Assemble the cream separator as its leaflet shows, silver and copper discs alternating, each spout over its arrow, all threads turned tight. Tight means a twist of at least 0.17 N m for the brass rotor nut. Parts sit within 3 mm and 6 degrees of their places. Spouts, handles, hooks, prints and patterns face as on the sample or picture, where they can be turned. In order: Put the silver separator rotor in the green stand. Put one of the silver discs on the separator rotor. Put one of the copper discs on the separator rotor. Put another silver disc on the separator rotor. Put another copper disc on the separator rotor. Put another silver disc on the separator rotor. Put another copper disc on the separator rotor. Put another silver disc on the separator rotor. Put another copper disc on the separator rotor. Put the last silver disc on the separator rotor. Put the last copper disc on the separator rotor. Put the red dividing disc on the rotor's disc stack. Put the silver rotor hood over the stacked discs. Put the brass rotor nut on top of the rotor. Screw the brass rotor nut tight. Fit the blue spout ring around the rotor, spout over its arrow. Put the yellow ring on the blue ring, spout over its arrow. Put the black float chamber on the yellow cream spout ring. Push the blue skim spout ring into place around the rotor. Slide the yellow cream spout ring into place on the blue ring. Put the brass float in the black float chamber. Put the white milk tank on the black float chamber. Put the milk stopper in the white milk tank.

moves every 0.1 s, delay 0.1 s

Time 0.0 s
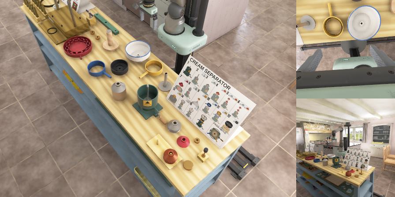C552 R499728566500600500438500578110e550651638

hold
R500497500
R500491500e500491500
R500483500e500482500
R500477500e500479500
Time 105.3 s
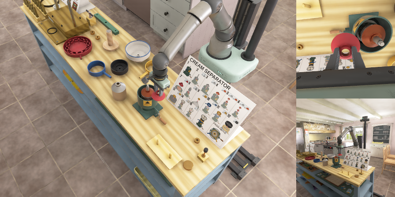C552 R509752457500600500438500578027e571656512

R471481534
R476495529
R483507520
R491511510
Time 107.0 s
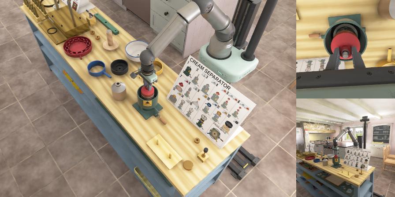C552 R498766471501600500438500578027e561661514

R500505500
hold
hold
R500500500500500500514
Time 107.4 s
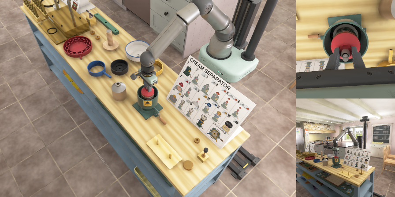C552 R498767471500600500438500578027e561661514

hold
hold
hold
R500495500
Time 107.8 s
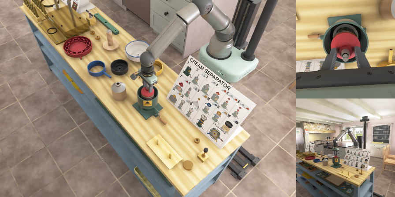C552 R498767471500600500438500578041e561661514

R500487500
R495476502500499500500
R488465506500497500500
R477469512500495500504
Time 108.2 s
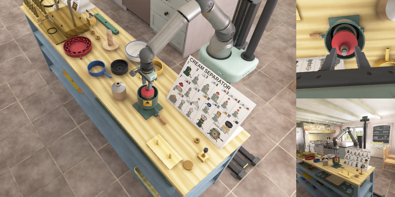C552 R496759471500600500437500577041e562659515

R464486518500492500500
R457504521500491500500
R456515521500491500500
R458521521500490500505
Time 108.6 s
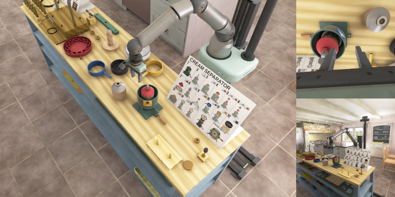C552 R478756480500600500427500568045e552665520

R459525520500491500500
R461527520500492500500
R462529519500491501500
R467529516500492501503
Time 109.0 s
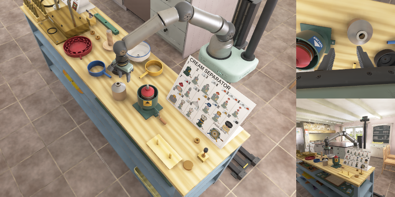C552 R462766488501600500419501558050e542676522

R477527511500495500500
R486521506500497500500
R493514503
R498508501
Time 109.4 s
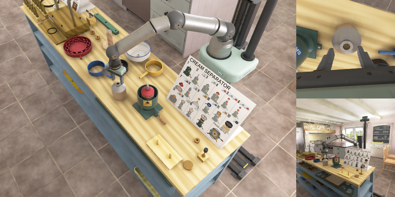C552 R453777493501600500415501552053e532691523

hold
hold
hold
R500506500
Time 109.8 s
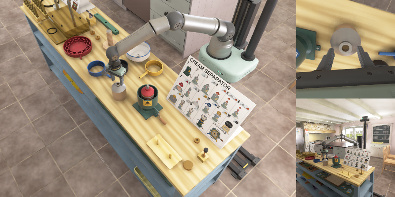C552 R453778493501600500415500552053e532691523

R500512500500500501500
R500513500
R500509500
R500505500
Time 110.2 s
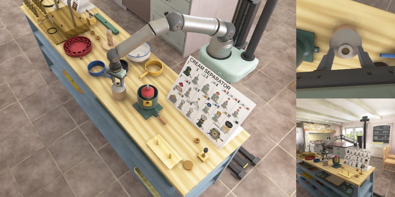C552 R453783493500600500415500552053e532693523

hold
hold
R500500500500500500460
R500500500500500500460
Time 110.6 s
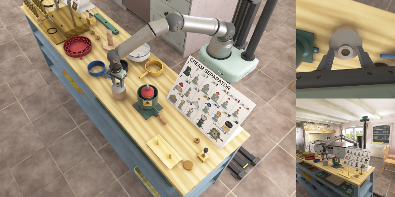C552 R453784493500600500415500552035e532693523

R500500500500500500465
hold
hold
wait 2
R500492500
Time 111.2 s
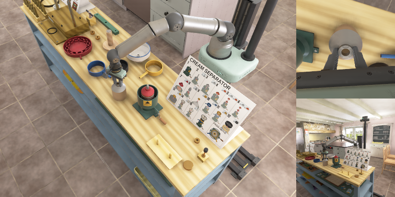C552 R453783493500600500415500552032e532693523

R500482500
R503468498
R506458497
R511452495
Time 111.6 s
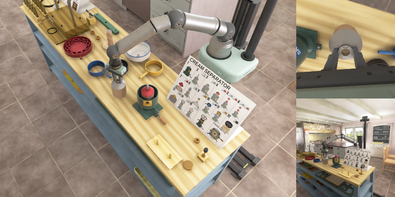C552 R454770492500600500415500552032e535686524

R515453493
R519455490
R522457489
R526460487
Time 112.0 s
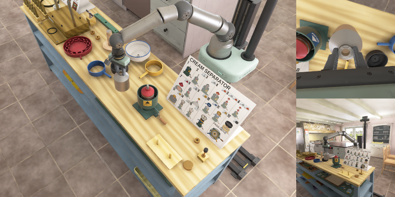C552 R462750488499600500415499552032e543673524

R529462486
R531464485
R533466484
R534468483
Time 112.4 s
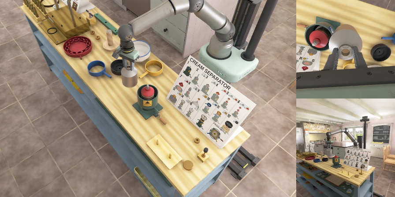C552 R474736482499600500415499552032e552664524

R535470482
R538475481
R538483481
R530498486
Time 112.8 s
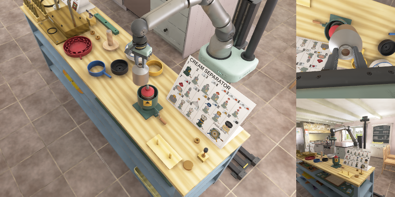C552 R491724474499600500415499552032e564654524

R519511491
R509514495
R502510498
R500505500
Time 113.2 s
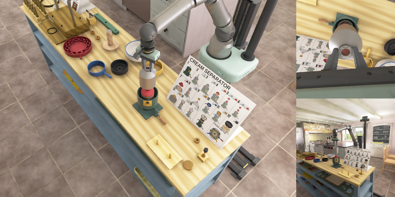C552 R498728471500600500415500552032e569651523

hold
hold
R500507500
R500517500
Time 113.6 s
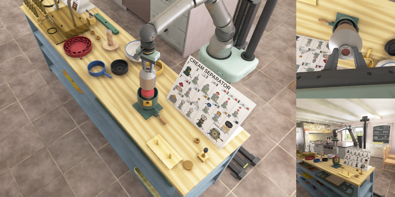C552 R498730471500600500415500552032e569651523

R500530500500500499500
R499540500
R499543500
R500539500
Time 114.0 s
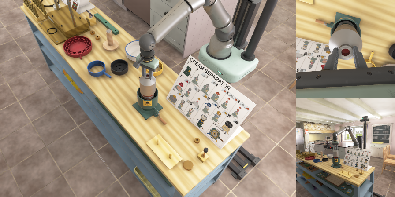C552 R498746470501600500415501552032e565655521

R501534500
R500530500
R500522500e496506493
R500516500
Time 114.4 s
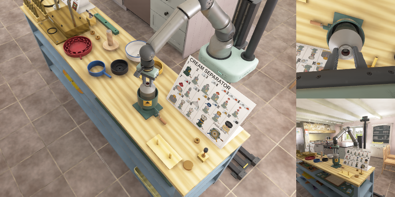C552 R498759471501600500415501552032e562658518

R500511500
R500508500
R500504500
R500501500
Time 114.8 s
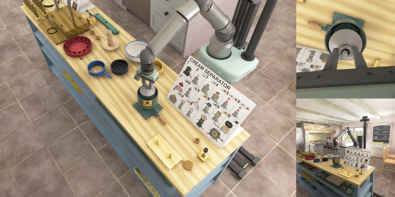C552 R498763470501600500415500552032e561660517

hold
hold
R500500500500500500513
hold
hold
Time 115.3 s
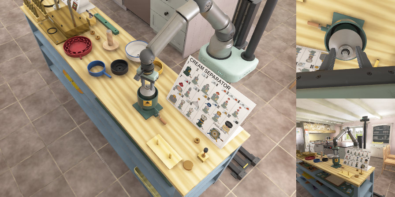C552 R498763470501600500415500552045e561660517

hold
R501497500
R500491500
R502485498
R507480495
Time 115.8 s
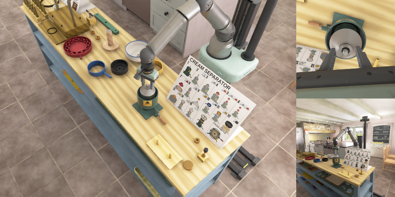C552 R498759470501600500415500552045e562658517

R516483486
R528492476
R536503469
R539511467
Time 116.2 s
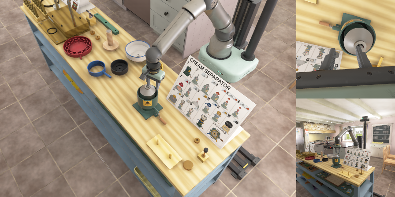C552 R507755462500600500415500552045e567656516

R539517468
R538520468
R538521467
R538523468
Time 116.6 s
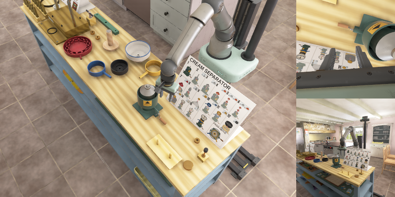C552 R527764446500600500415500552045e573657506

R537524468
R537524469
R536525469
R536527469
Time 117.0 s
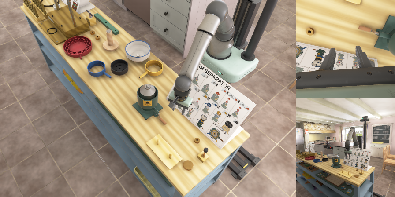C552 R544775432501600500415500552045e578663496

R535529470
R534530471
R533532473
R531535474
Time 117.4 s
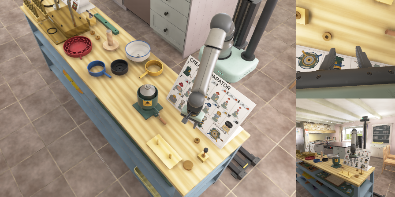C552 R559789419501600500415500552045e583672484

R526535478
R518533484
R510526491
R504517497
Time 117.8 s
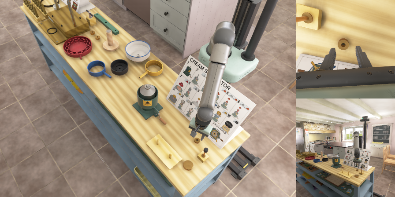C552 R568803412501600500415500552045e586683475

R501509499
hold
hold
hold
hold
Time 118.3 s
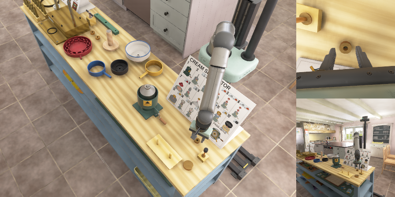C552 R568805411501600500415501552045e586685475

R500502500500502501500
R500505501500503501500
R501509501500502500500
R500511500500502500500
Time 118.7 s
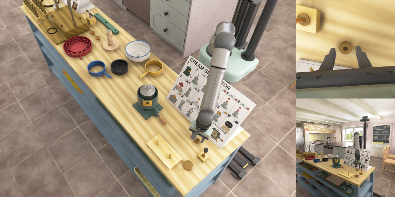C552 R568807412500600500416500555045e587685474

R500510500
R500506500
R500503500
hold
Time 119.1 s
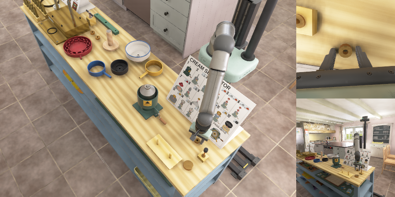C552 R568811412500600500417500556045e586688473

hold
R500500500500500500460
R500500500500500500460
R500500500500500500466
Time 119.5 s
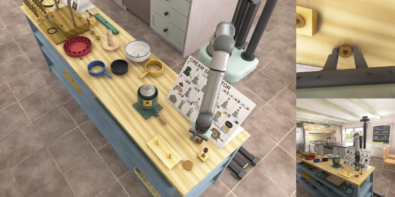C552 R568811412500600500417500556030e587688473

hold
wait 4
R498492502500499500500
R495483504500497500500
R487474511500492500500
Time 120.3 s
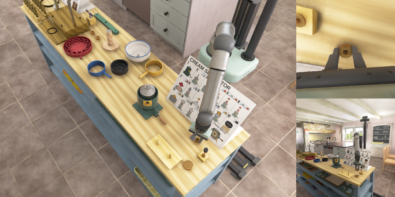C552 R567807412500600500416500554029e586685474

R479470518500486500500
R475470521500483500500
R474473522500482500500
R474476522500483500500
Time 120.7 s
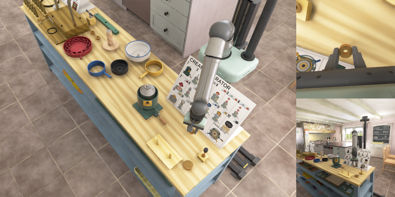C552 R557794421500600499405500532029e579674484

R473477523500483500500
R473478522501482500500
R473478522501483500500
R474479522500483500500
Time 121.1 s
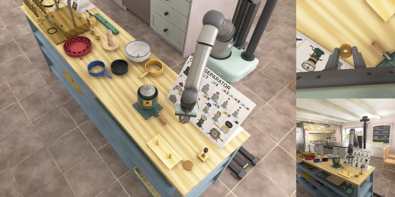C552 R546785430500600500400500508029e574669492

R474479522500483499500
R474479523500483499500
R473480522500482500500
R474480522500482500500
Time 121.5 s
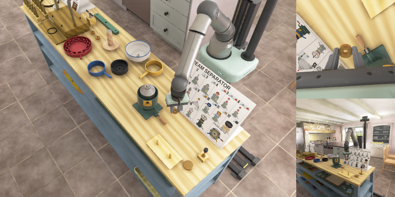C552 R533775441500600500402500478029e566662506

R474480522500483500500
R473481523500483500500
R473481522500483500500
R474481522500483500500
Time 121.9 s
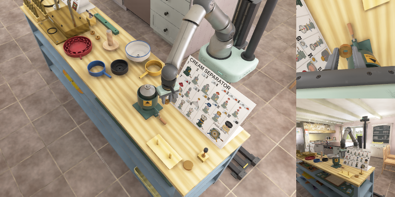C552 R522767450500600499410500456029e563660513

R474482522500482500500
R474483522500482500500
R473484522500483500500
R474485522500483500500
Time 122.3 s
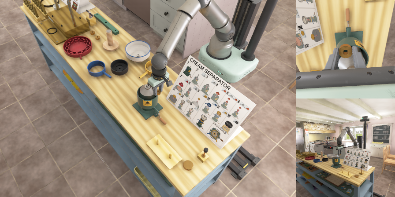C552 R509758461501600499428500431029e559658524

R474487522500483500500
R479492518500486500500
R483497514500489500500
R490502508500493501500
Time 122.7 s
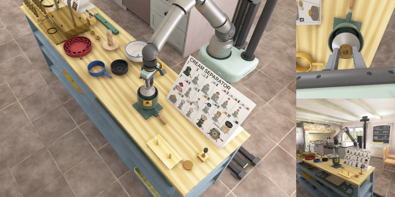C552 R499755469501600500445500416029e555659530

R495505504500494501500
R498504502500483500500
R499502501500470500500
R500500500500464500500
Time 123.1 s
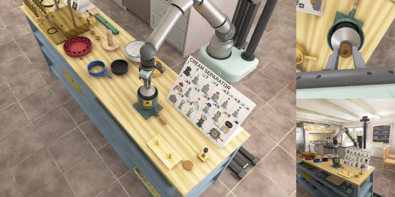C552 R498756471500600500470500405029e553660532

R501499500500463500500
R500500500500463500500
R500500500500466500500
R500500500500480500500
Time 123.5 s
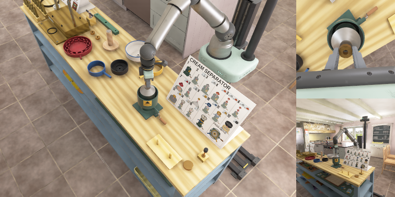C552 R498756471500600500525500403029e550661535

R500500500500494500500
R500500500500499500500
hold
R500500500
R500503500
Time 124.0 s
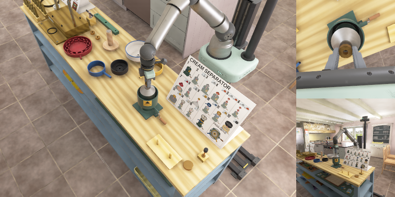C552 R498756471500600500531500405029e549662536

R500506499
R500507500
R500506500
hold
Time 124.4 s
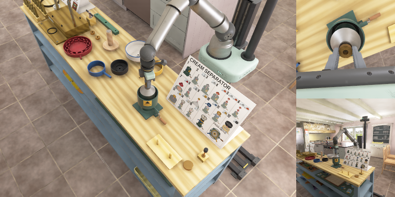C552 R498758470500600500531500405029e549662535

hold
R500503500500523500500
R500503500500545500500
R500503500500552500500
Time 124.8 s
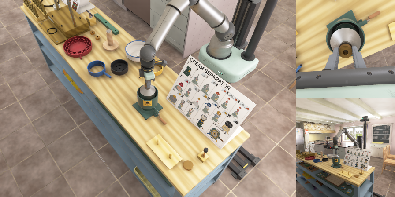C552 R498758470500600500507500400029e551661533

R500503500500553500500
R500503500500554500500
R500503500500554500500
R500503500500554500500
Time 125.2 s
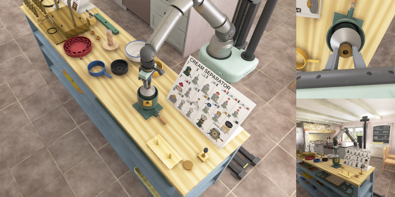C552 R498758471500600500433500426029e555659528

R500503500500554500500
R500503500500554500500
R500502500501553500500
R500502500501553500500
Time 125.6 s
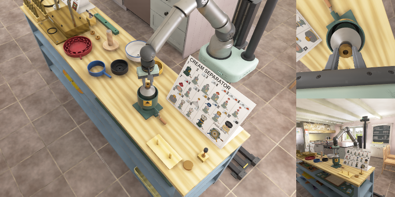C552 R498758471500600500400500499029e559658523

R500502500500554500500
R500502500500554500500
R500502500500554500500
R500502500500554500500
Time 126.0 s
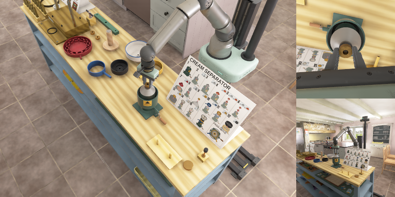C552 R498758471500600500424500565029e562658519

R500502500500553500500
R500502500500553500500
R500501500500554500500
R500501500500554500500
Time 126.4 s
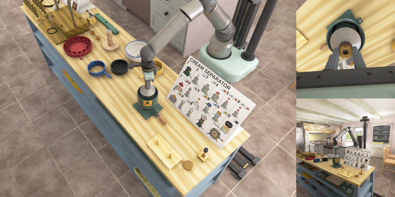C552 R498758471500600500495500600029e566658514

R500501500501554500500
R500501500501553500500
R500501500500553500500
R500501500500553500500
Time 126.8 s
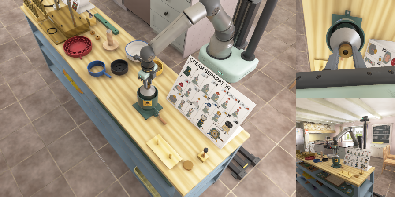C552 R498758470500600500570500572029e569659508

R500501500500553500500
R500501500500553500500
R500500500500553500500
R500500500500553500500
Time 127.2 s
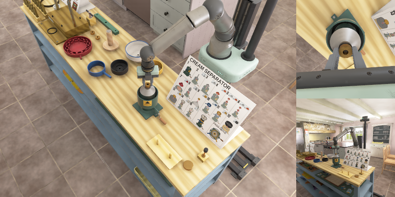C552 R498759470500600500599500487029e574661501

R500500500500549500500
R500500500500530500500
hold
hold
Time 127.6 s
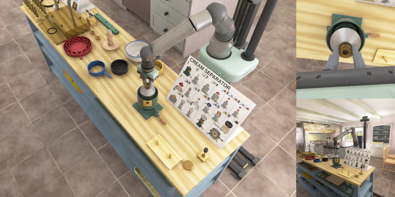C552 R498759471500600500576500435029e576663498

hold
R500500500500500500515
hold
hold
